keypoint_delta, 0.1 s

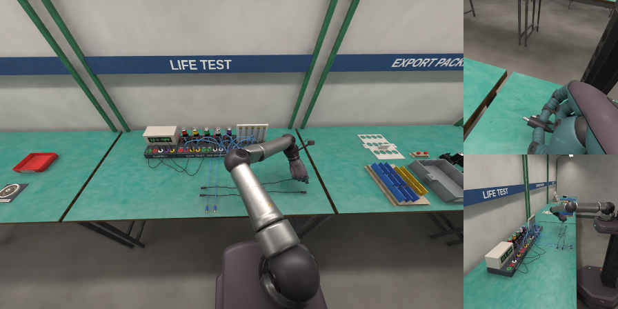R 398 712 467, 49 87 0, 1 0 -100, 2, tips 19 34 106, 19 56 108, 7 45 62, -10 43 56, -22 42 51. Base. Camera 783, 0 74 67, 100 0 0

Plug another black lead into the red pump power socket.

R502501500500500496500500505t500504497i501494497m500500500r500500500l501500500 B500515500
